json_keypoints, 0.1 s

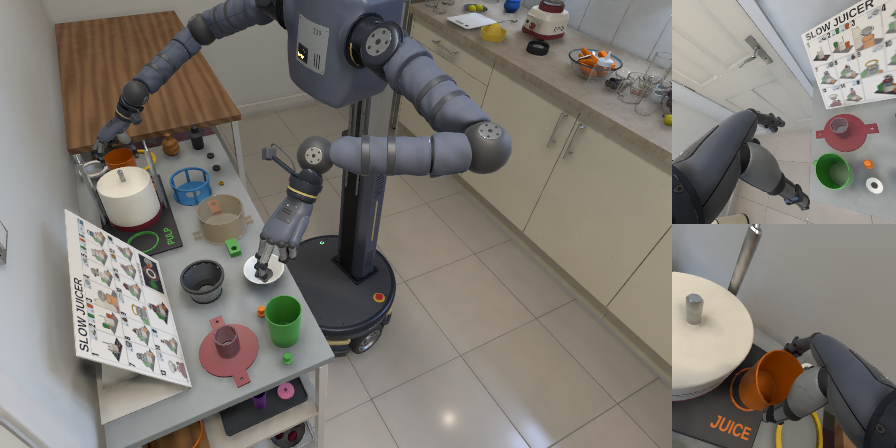R 575 -416 883, -1 0 -100, 97 -24 0, 80, tips 15 -1 125, 24 94 126, 6 94 125, -10 42 56, -22 42 51. L 474 371 1051, 0 0 -100, -95 -31 0, 96, tips 15 12 123, 24 -105 124, 6 -106 125, -10 -40 66, -21 -39 60. Base. Camera 775 887 1718, -47 -54 -69, -78 63 4
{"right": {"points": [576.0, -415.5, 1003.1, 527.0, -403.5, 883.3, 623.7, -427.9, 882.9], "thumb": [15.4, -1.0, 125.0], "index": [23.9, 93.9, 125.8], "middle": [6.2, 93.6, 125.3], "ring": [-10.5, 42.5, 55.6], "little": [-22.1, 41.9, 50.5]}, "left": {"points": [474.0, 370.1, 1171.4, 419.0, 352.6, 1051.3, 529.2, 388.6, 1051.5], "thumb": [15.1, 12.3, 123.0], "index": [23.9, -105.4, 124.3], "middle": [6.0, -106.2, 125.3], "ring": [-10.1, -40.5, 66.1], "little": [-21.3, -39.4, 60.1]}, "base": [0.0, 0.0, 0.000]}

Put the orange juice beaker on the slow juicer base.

{"right": {"points": [578.0, -414.5, 994.0, 536.7, -404.9, 873.9, 619.8, -423.5, 874.0], "thumb": [16.1, 18.4, 126.1], "index": [22.9, 82.4, 126.7], "middle": [6.2, 81.1, 124.3], "ring": [-10.7, 42.7, 55.5], "little": [-21.7, 41.9, 50.4]}, "left": {"points": [473.4, 370.2, 1171.6, 418.4, 352.7, 1051.5, 528.7, 388.6, 1051.7], "thumb": [15.1, 12.0, 123.1], "index": [23.5, -105.6, 124.3], "middle": [5.5, -106.2, 125.3], "ring": [-10.1, -40.6, 66.1], "little": [-21.6, -39.2, 60.4]}}
